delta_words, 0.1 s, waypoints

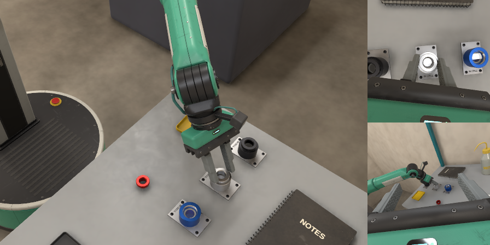R -310 526 442, 100 7 7, 5 22 -97, 110. L 110 798 523, 31 87 -39, -80 1 -60, 35. Camera 845, 3 77 63, 100 -4 0

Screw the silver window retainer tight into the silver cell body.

R right 0 tipaway 0 L down 1 cw 20 close 5
